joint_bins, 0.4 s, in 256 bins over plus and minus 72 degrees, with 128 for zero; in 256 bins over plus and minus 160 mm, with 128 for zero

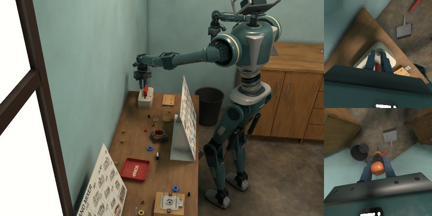R joints 78 53 -81 91 -97 90 27, 499 -301 229, -1 -1 -100, -17 98 -1, 30. L joints 68 34 -87 46 -96 71 -6, 580 340 72, 0 -1 -100, -32 -95 1, 18. Torso joints 474. Base. Camera -919 1681 1275, 58 -59 -56, -71 -71 2

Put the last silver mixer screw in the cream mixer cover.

128 128 128 128 128 128 128 0 129 129 128 129 128 129 128 30 128 128 128 128
